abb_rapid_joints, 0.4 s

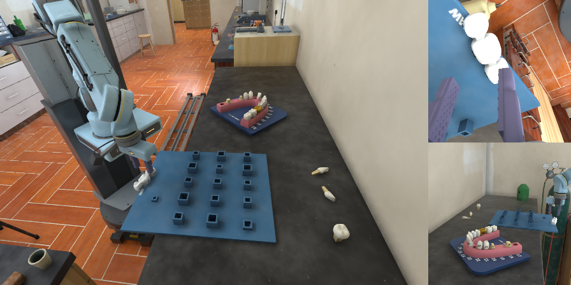R joints 23 29 8 101 -21 58 -127, 539 -152 70, 0 0 -100, -99 -16 0, 41. Torso joints 451. Camera 1017 -368 491, -51 61 -61, 79 61 -6
MoveAbsJ [23.3,29.4,8.0,101.5,-20.8,57.7,-127.3], vmax, fine, tool0;
g_MoveTo 41.1;
Set_torso [451.0];

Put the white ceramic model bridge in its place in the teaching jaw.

MoveAbsJ [25.7,29.0,9.3,102.3,-21.3,57.3,-133.4], vmax, fine, tool0;
